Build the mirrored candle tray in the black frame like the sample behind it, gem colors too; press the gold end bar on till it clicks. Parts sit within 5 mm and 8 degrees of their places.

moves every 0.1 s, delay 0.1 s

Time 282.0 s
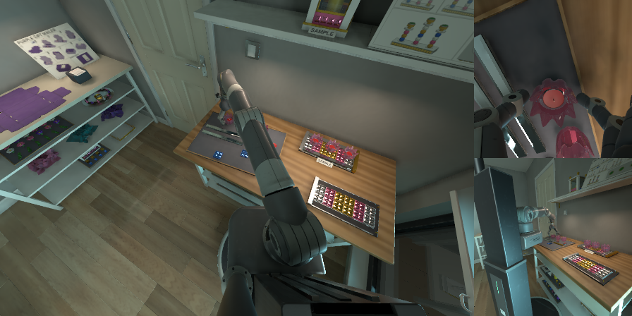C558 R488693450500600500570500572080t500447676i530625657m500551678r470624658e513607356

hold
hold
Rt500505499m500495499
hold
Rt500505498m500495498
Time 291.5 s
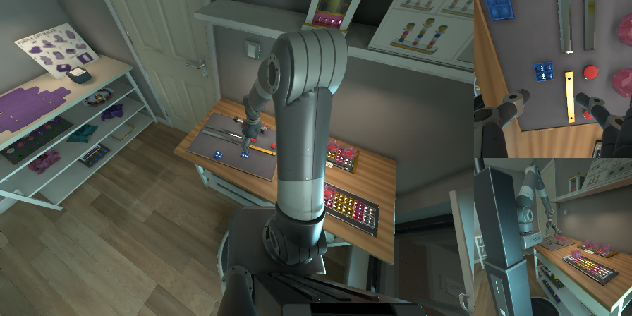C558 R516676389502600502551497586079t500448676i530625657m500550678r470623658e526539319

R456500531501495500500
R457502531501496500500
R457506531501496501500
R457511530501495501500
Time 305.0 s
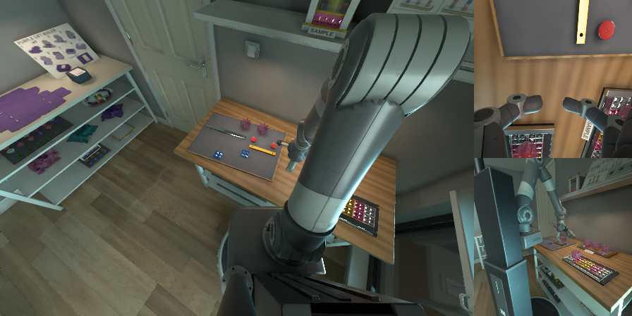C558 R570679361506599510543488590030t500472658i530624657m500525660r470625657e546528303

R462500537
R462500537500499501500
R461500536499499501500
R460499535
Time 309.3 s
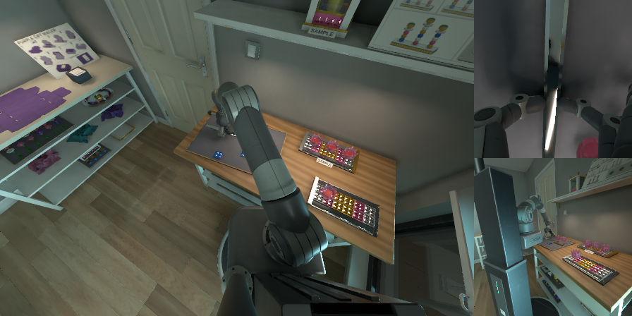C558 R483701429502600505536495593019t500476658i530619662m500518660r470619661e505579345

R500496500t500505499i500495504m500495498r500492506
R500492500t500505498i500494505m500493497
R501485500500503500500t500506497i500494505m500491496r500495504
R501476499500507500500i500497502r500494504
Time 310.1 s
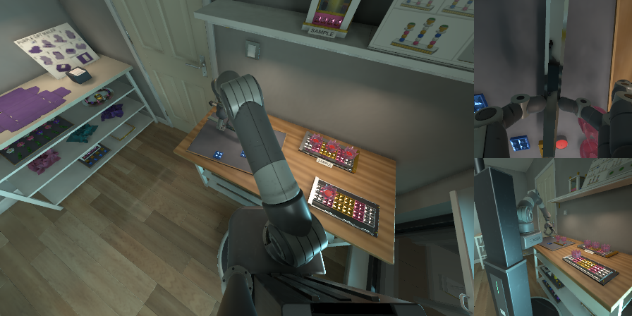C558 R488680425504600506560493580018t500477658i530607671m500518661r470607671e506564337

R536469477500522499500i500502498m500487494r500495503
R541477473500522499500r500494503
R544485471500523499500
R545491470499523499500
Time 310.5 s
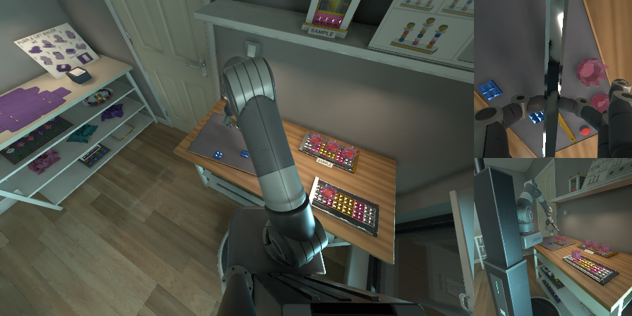C558 R505669414506600505584492554018t500477658i530603673m500518661r470600674e510550326

R545496470499522499500i500505497m500487493r500496502
R546499470500522498500
R546500470500523498500
R546500470499523499500
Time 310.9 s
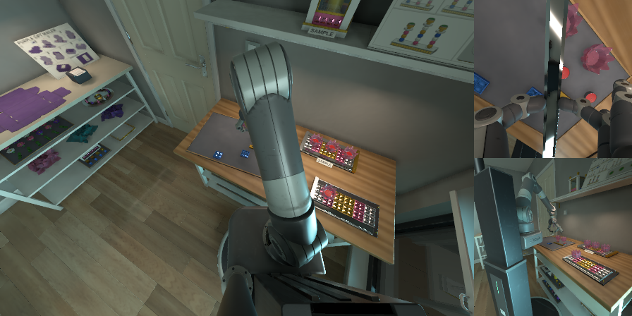C558 R526668401509600503597491521018t500477658i530607671m500518661r470596676e514542319

R546500470499522499500
R546499470499522499500
R545499470499522498500
R545500471499522498500
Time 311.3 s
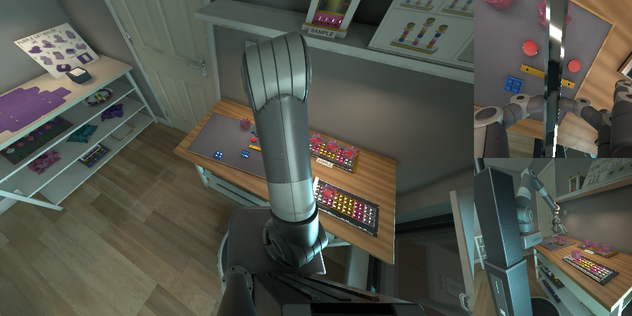C558 R546668387510600499599490487018t500477658i530608670m500518661r470596676e519537314

R545500471499522499500
R546500470499523499500
R546499470500523498500
R546499471499522498500
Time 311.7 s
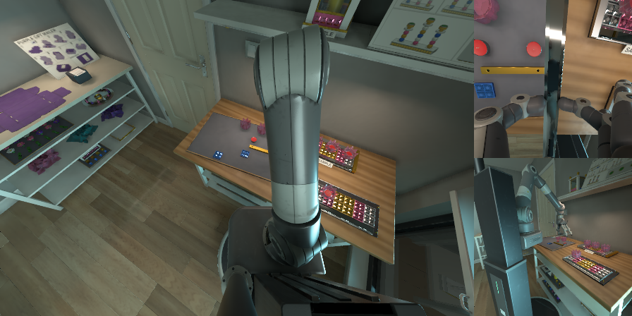C558 R567668374510599495588489453018t500477658i530608670m500518661r470596676e525534312

R546500471499522499500
R546500471499522499500
R545499470499522499500
R545500470499522499500
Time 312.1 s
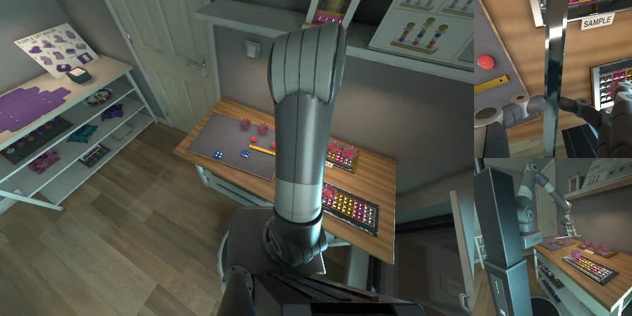C558 R588668361508599490566487426018t500477658i530608670m500518661r470596676e531534314

R546500471499522499500
R546500471498522499500
R546499470498522499500
R546499470499523499500
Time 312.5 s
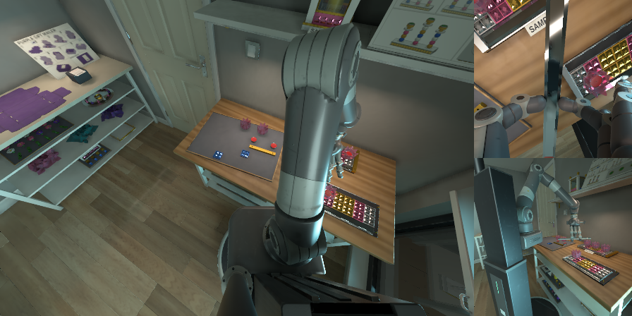C558 R608668347505599486537485408018t500477658i530608670m500518661r470596676e539537319

R546500470499523499500
R546501470499522499500
R545505471499522499500
R545510471499522499500
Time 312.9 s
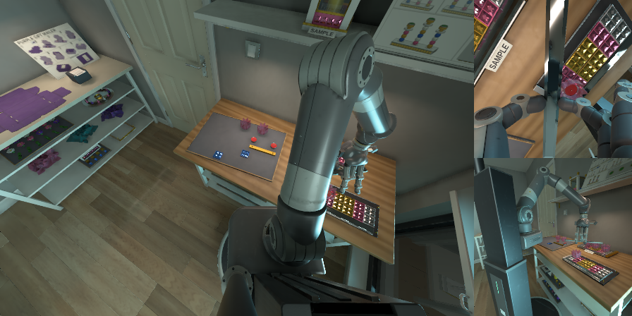C558 R629669334500599484502484401018t500477658i530608670m500518661r470596676e551543326

R541520473499522500500
R536530477499522500500
R527537482499521499500
R516539489499519499500
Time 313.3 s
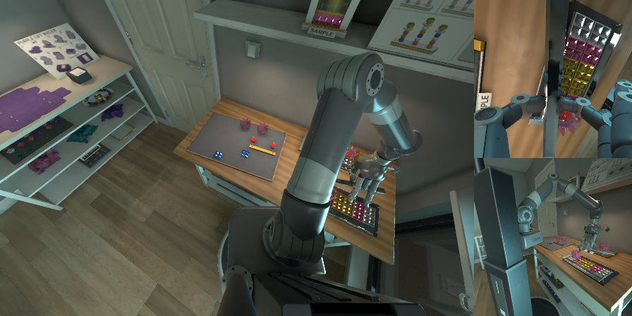C558 R644682324494598483469482407018t500477658i530608670m500518661r470596676e568556335

R508534495500514499500
R503525499500509499500
R500515500500505499500
hold
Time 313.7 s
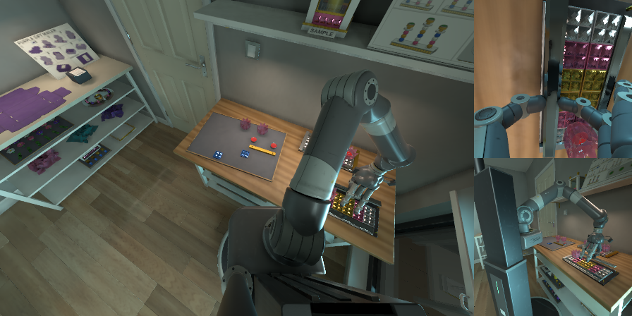C558 R647694322492598483454481413018t500477658i530608670m500518661r470596676e574566340

hold
R500499500
hold
R500503499500500501500
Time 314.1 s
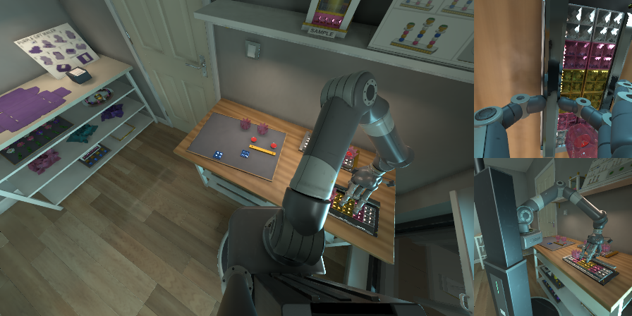C558 R647694322492598484454482413018t500477658i530608670m500518661r470596676e574566340

R500509498
R500513498
R500512500
R499508501
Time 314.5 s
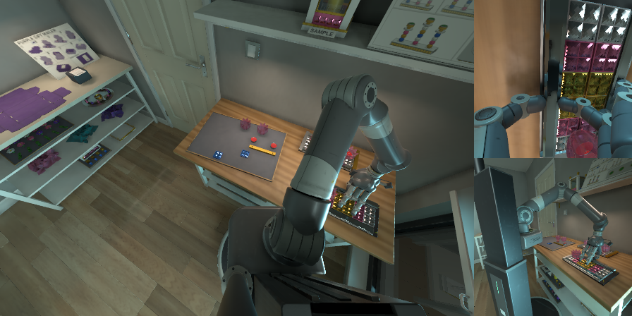C558 R647699322491598484454481413018t500477658i530608670m500518661r470596676e577569341

R499503503
R498500503
R497500503
R497500502
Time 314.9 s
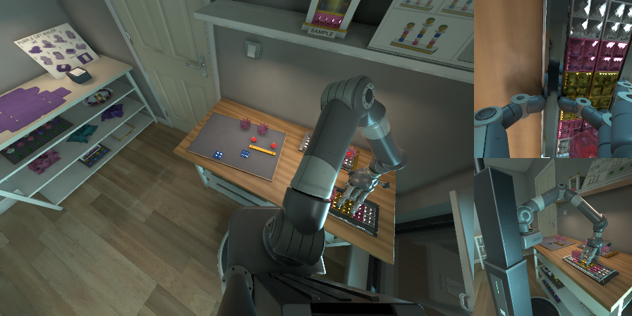C558 R646700323491598484454481413018t500477658i530608670m500518661r470596676e576569341

hold
hold
Rt500504498m500493497
Rt500499500m500499500
R499499501t500498500m500502500
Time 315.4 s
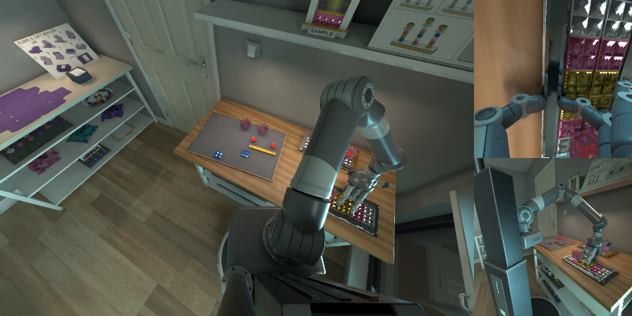C558 R646700323491598484454481413018t500477658i530608670m500518661r470596676e576569341

R499497501t500497500m500503500
R499489500m500503500
R498481501t500499500i500508495m500503500r500513493
R490474506501500500500i500511492m500502499r500517490
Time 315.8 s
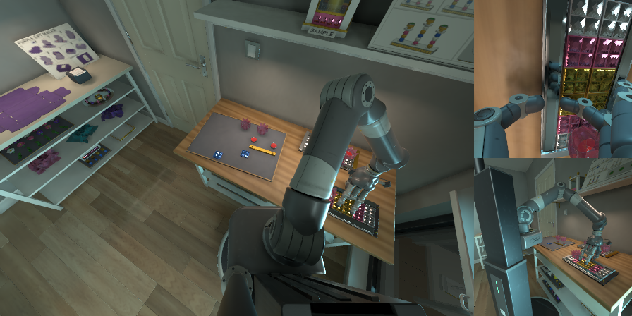C558 R645695323491598484454482413023t500475658i530609670m500521661r470599675e574566340

R480471513t500501500i500509493r500516490e476475491
R468475520501499500500r500515489e467475493
R459481526501499500500i500505496r500513490
R456488529501499499500i500506495
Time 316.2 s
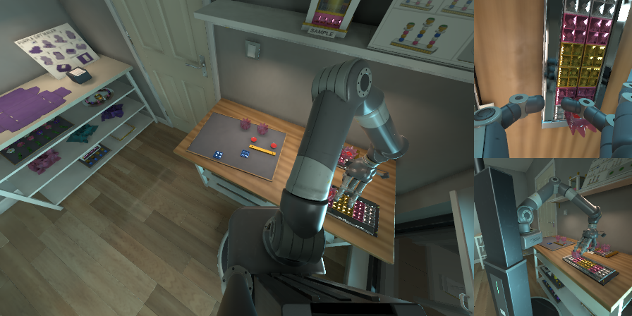C558 R632684332492599486455484412024t500475658i530616665m500522660r470619661e559556337

R455493529501498500500i500505496r500505496
R454496529501498500500i500505496
R455498529501499500500i500505496r500501499
R454499530502499500500i500505496
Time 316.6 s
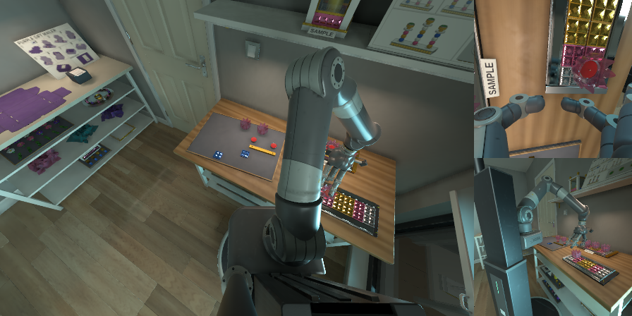C558 R612682345494599488457486411024t500475658i530621660m500522660r470624657e541551335

R454500530
R454500529501499500500
R455500529501498500500i500502498
R455500529502498500500
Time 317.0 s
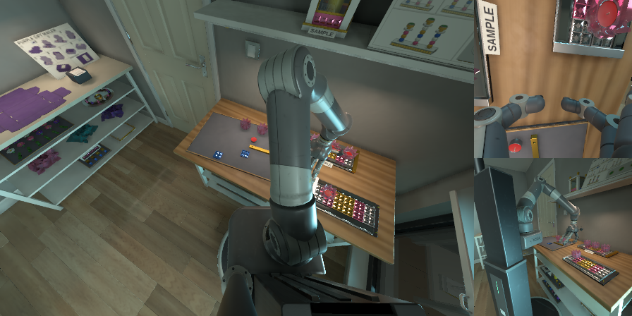C558 R591682358495599489458488410024t500475658i530623659m500522660r470625657e526550333

R455500530502499500500
R454500530502499500500
R454500529502498500500
R454500529e476503492
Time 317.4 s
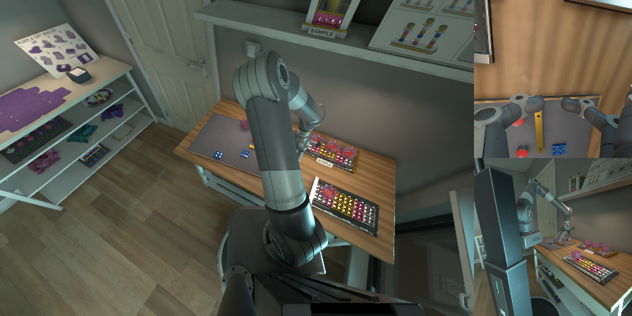C558 R571682371496600492460491409024t500475658i530623659m500522660r470625657e512551329

R455501529501499500500e477505494
R455504529502498499500e477509496
R456507528
R462513524502499500500
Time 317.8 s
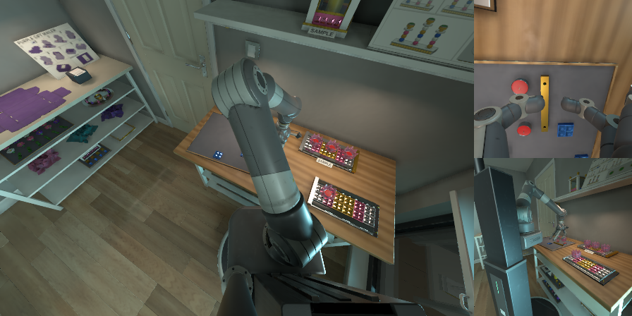C558 R550683384497600493462493408024t500475658i530623659m500522660r470625657e502555327

R471519520502499500500
R483520512
R492517505501499500500
R499509501
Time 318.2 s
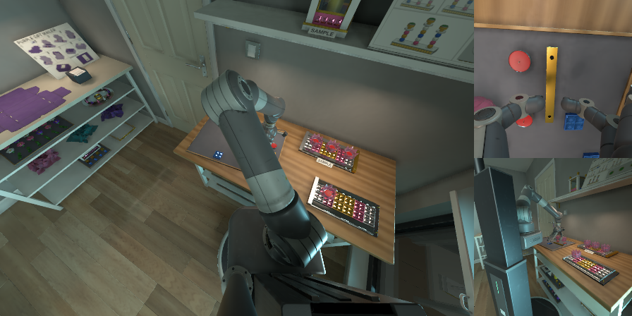C558 R541691390498600495463494407024t500475658i530623659m500522660r470625657e497562330

hold
hold
R500500500
R500502500
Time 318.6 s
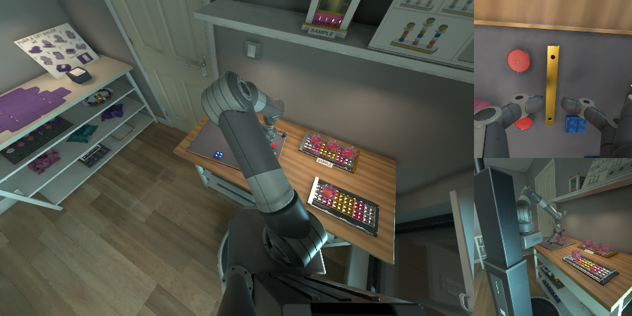C558 R541692390498600495463495407024t500475658i530623659m500522660r470625657e497562330

R500509500
R500516500
R501518501
R501515500
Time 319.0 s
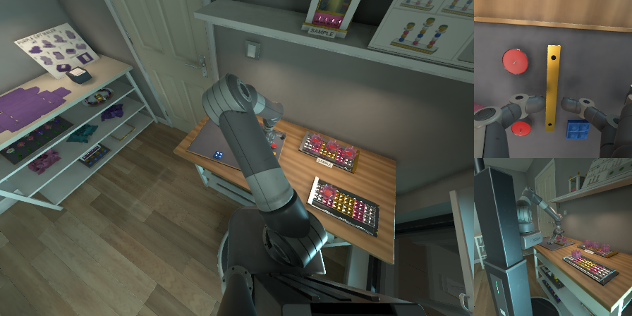C558 R541698390498600495463495407024t500475658i530623659m500522660r470625657e497566333

R500509500
hold
hold
hold
Rt500505500i500502498m500495500
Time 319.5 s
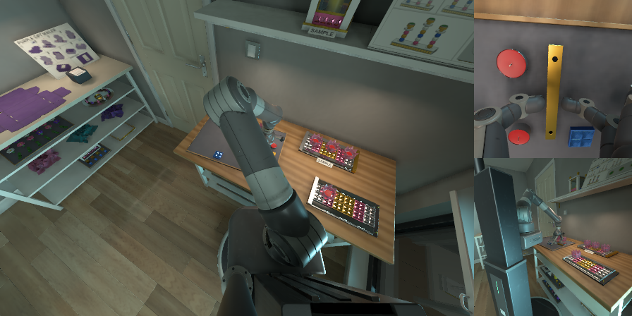C558 R541700390498600495463495407024t500475658i530623659m500522660r470625657e497567334

hold
Rt500505500m500495500
Rt500504500m500495500
Rt500498500m500495500
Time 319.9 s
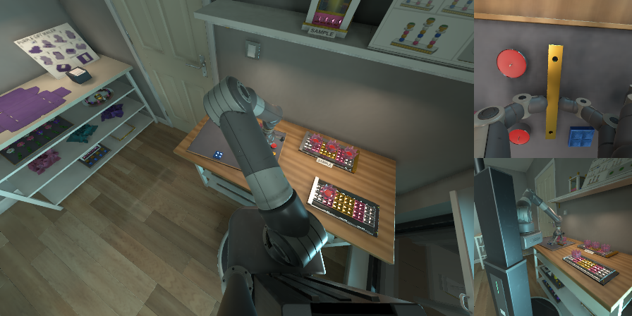C558 R541700390498600495463495407013t500480659i530622660m500517661r470625657e497567334

Rt500500498m500497498
Rt500502498i500500499m500495497r500495504
Ri500498501m500497497r500493506
R500499500t500504499i500498502m500496499r500493506
R500498499m500496499r500493505
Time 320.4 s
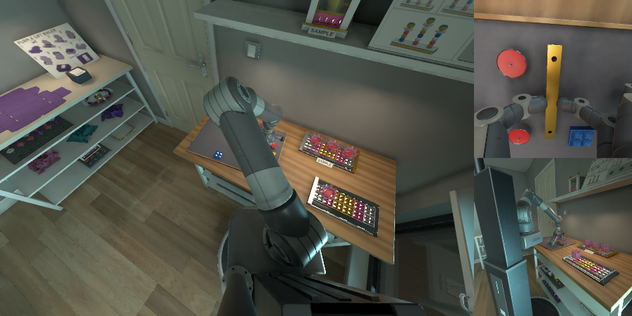C558 R541700390498600495463495407012t500480658i530616664m500515659r470619662e497567334

R500496499i500502499r500495504
R501493500t500504498m500495497r500496503
R502486500500498500500i500499501m500494497r500496503
R503477498500496500500t500505498i500496503m500493497r500495503
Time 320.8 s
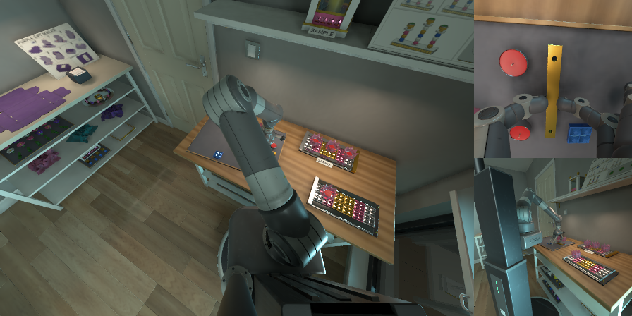C558 R542697390498600495464495407011t500481658i530618663m500515660r470613666e497565332

R509469492500493500500m500492496r500495503
R519465485500490500500t500506497m500491495r500495503
R528468478500488500500i500496503m500490495r500494504
R536474472500487500500t500507496i500495504m500489494r500493504
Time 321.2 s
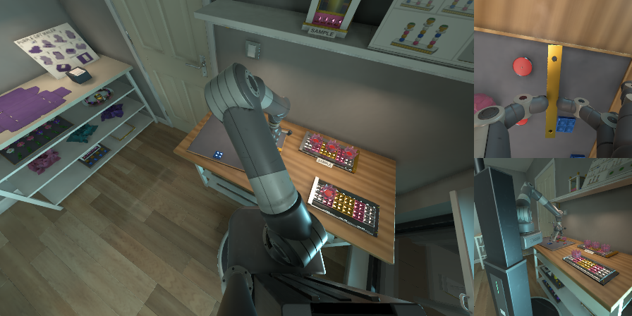C558 R549683384499600496478496403011t500481658i530613666m500515660r470607670e503552325

R540482468499487500500
R542488467499487500500t500508496m500488494r500495502
R543492467500487500500r500494503
R543495467500488500500
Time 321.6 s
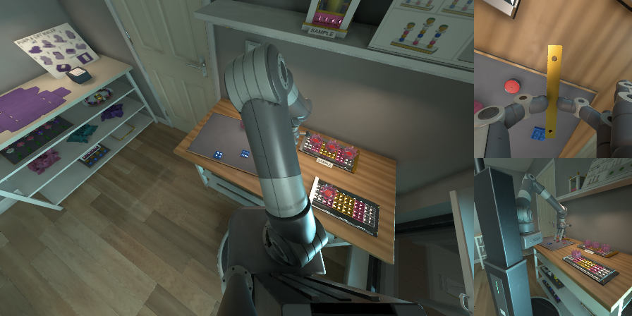C558 R568677369499600496499496400011t500481658i530608670m500515661r470599674e516542320

R543497466499488499500
R543499467499487499500m500487493r500497501
R542499467500487500500
R543499466500488500500
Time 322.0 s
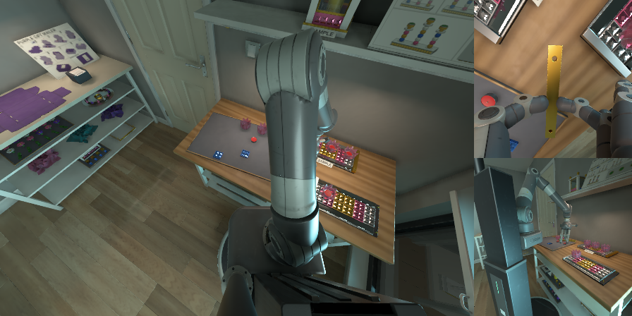C558 R587676354500600496519496402011t500481658i530608670m500515661r470595676e529537318

R543500466500488499500
R542500467500487499500
R542500466499487500500
R543499466499487500500
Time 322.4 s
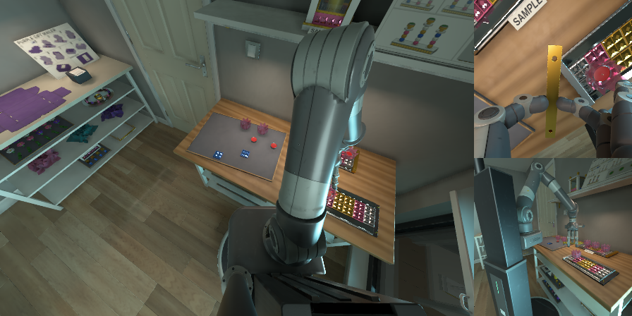C558 R607676339501600496538496408011t500481658i530608670m500515661r470594676e544535316

R543499467500487500500
R543499467500488499500
R543500466500488499500
R543500466500487500500
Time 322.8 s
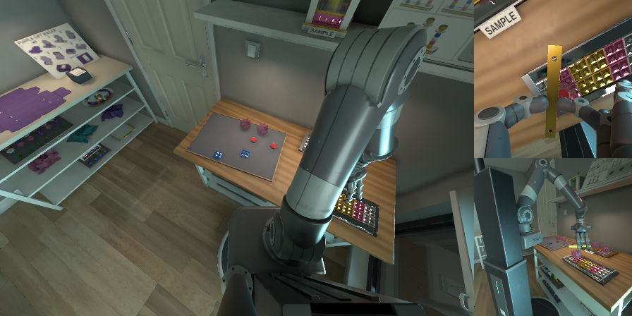C558 R626676324502600496555496417011t500481658i530608670m500515661r470595676e559535313

R543499467500487500500
R543500466500487499500
R542502466500487499500
R542505466500487500500
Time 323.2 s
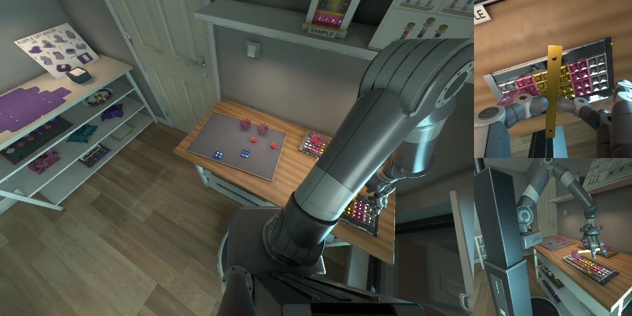C558 R645676309502600497571496430011t500481659i530608670m500515661r470595676e575537309

R541509468500488500500
R540516469500488499500
R534523473500488499500
R525529480500489499500
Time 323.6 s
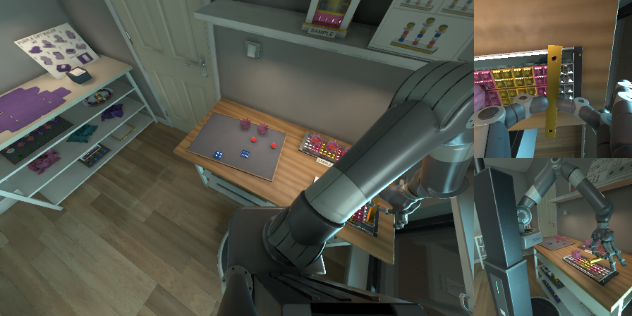C558 R663684296502600497584497445011t500481659i530608670m500515661r470595676e592544305

R515528489500492499500
R506523495500495499500
R501515499500497499500
hold
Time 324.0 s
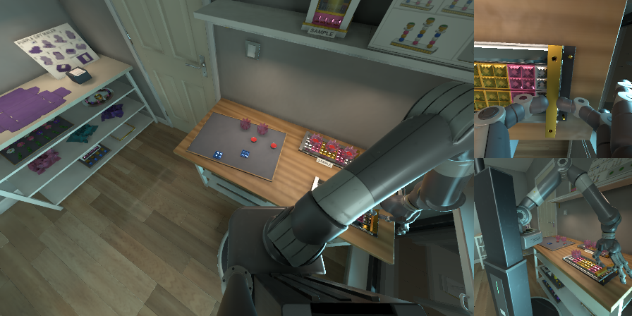C558 R667694292503600498588497453011t500481659i530608670m500515661r470595676e601551304

hold
R499499501
hold
hold
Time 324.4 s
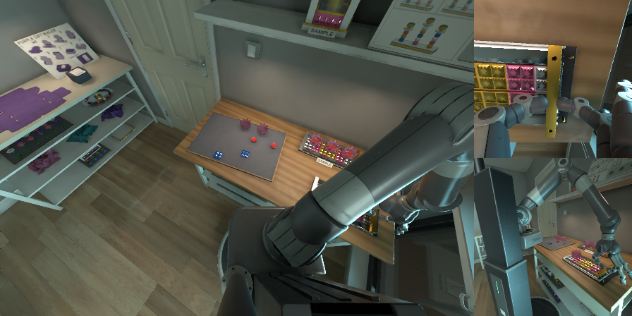C558 R667694293503600498588496453011t500481659i530608670m500515661r470595676e601551304

R507500496501500500500
R515501492
R516503491
R512504494
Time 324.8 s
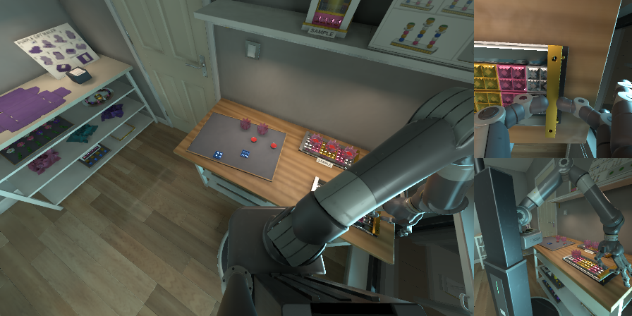C558 R672695290503600498588497453011t500481659i530608670m500515661r470595676e604553303

R505504497
R502504499
R500503500
R500503500
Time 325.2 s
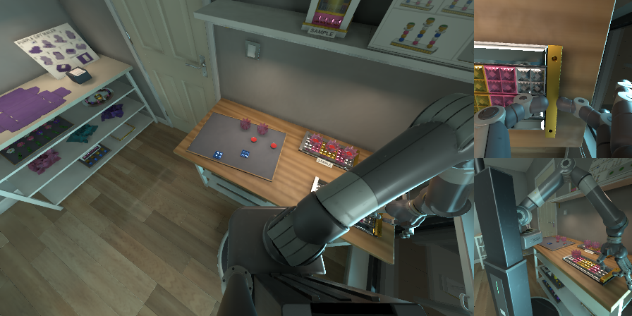C558 R673697289503600498588497453011t500481659i530608670m500515661r470595676e606555302

R499503500
R500503500
hold
hold
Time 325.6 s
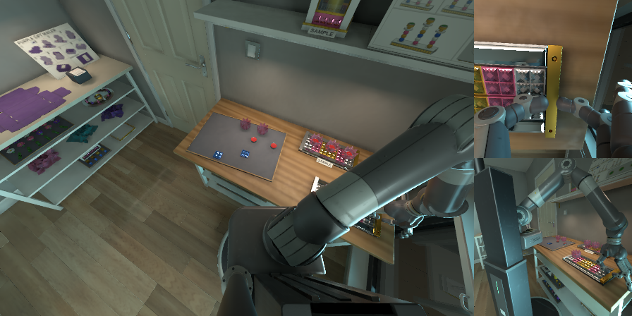C558 R673698289503600498588497453011t500481659i530608670m500515661r470595676e607555303

hold
Rt500504498i500499500m500494497
Rt500499500i500501500m500499500
R499498500t500498500i500501499m500502500
R499496500t500497500m500503500
R500490500t500493500i500506496m500508500r500509496
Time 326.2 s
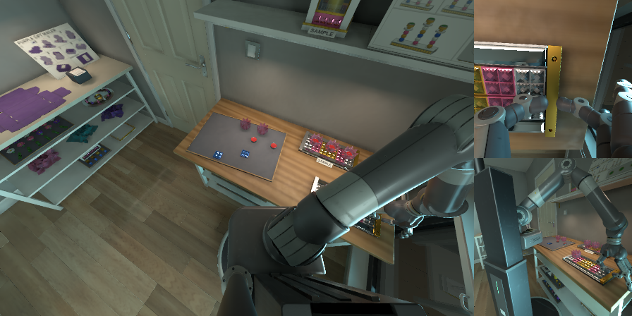C558 R673698289503600498588497453012t500480659i530607671m500516661r470595676e606555302

R499482501t500486501i500511492m500515499r500519490
R491475508i500512491r500520488
R483472517t500492500i500509493r500516489
R474476526i500507494r500512491
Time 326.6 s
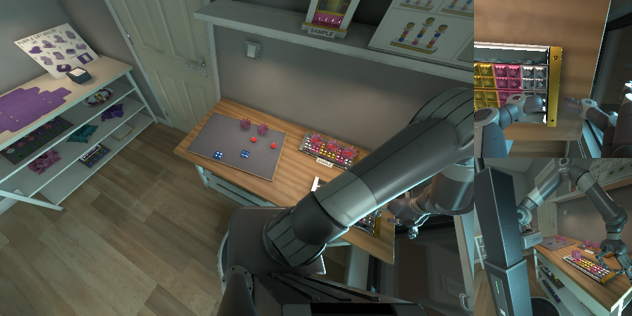C558 R671689292503600499588496453038t500468659i530619662m500529660r470613666e598548303

R467483532t500499499r500509493
R463489536i500503497
R462493537500500500500i500503497
R462496537i500504497r500501499
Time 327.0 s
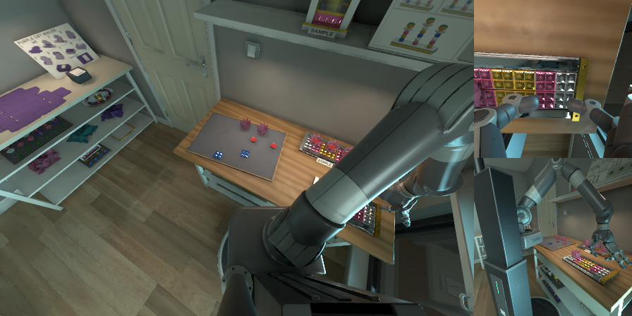C558 R656682306504600499588496453042t500466658i530622660m500531660r470623658e584540308

R462498537r500501499
R462500538i500502498
R462500538i500501499
R461500537
